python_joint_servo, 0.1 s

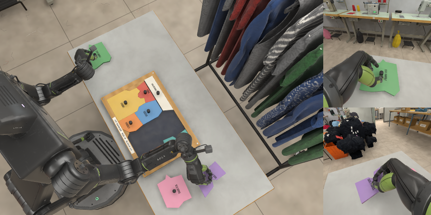R joints 23 10 18 97 -50 -103 113, 430 -540 90, 41 -49 -77, -77 -64 0, 4, tips 15 32 124, 16 58 126, 7 44 66, -10 42 58, -22 41 53. L joints 7 11 -21 120 -41 -113 119, 427 290 55, 58 16 -80, 26 -97 0, 17, tips 15 -24 124, 15 -69 125, 6 -43 74, -10 -40 66, -21 -39 59. Torso joints 416. Base. Camera 212 -477 1336, 21 24 -95, 74 -67 0
right.servo_j([0.401, 0.178, 0.318, 1.694, -0.878, -1.791, 1.973])
right.gripper.move(0.004)
right.move_thumb(0.015, 0.032, 0.124)
right.move_index(0.016, 0.058, 0.126)
right.move_middle(0.007, 0.044, 0.066)
right.move_ring(-0.010, 0.042, 0.058)
right.move_little(-0.022, 0.041, 0.053)
left.servo_j([0.124, 0.198, -0.368, 2.087, -0.717, -1.966, 2.069])
left.gripper.move(0.017)
left.move_thumb(0.015, -0.024, 0.124)
left.move_index(0.015, -0.069, 0.125)
left.move_middle(0.006, -0.043, 0.074)
left.move_ring(-0.010, -0.040, 0.066)
left.move_little(-0.021, -0.039, 0.059)
torso.move(0.416)
base.move(0.000, 0.000, 0.000)

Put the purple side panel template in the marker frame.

right.servo_j([0.296, 0.184, 0.309, 1.839, -0.782, -1.740, 1.872])
right.gripper.move(0.000)
right.move_thumb(0.015, 0.039, 0.122)
right.move_index(0.017, 0.051, 0.123)
right.move_middle(0.007, 0.044, 0.065)
right.move_ring(-0.011, 0.042, 0.058)
right.move_little(-0.021, 0.041, 0.053)
left.gripper.move(0.016)
left.move_ring(-0.010, -0.041, 0.065)
